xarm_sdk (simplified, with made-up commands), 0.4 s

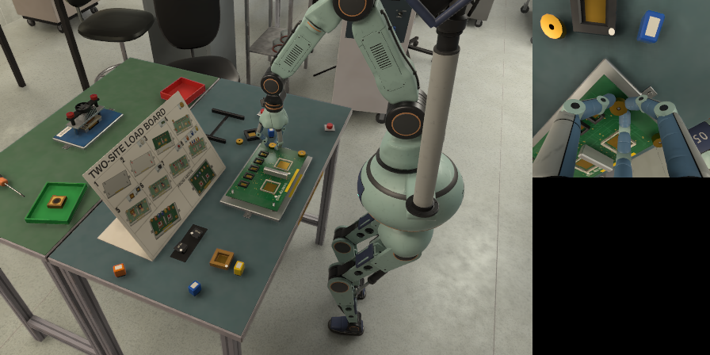R 379 -32 48, 0 0 -100, -100 -9 0, 17, tips 0 -18 146, 10 9 144, -12 14 146. Base. Camera 161 1122 987, 15 -71 -68, -98 -21 1
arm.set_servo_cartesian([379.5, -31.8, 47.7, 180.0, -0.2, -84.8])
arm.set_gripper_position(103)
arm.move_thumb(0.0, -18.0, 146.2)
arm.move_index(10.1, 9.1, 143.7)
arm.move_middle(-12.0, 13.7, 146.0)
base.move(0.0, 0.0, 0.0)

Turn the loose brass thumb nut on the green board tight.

arm.set_servo_cartesian([381.0, -29.3, 48.7, 180.0, -0.2, -84.7])
arm.set_gripper_position(131)
arm.move_thumb(0.0, -21.5, 146.3)
arm.move_index(13.2, 10.6, 144.3)
arm.move_middle(-15.0, 15.6, 146.2)
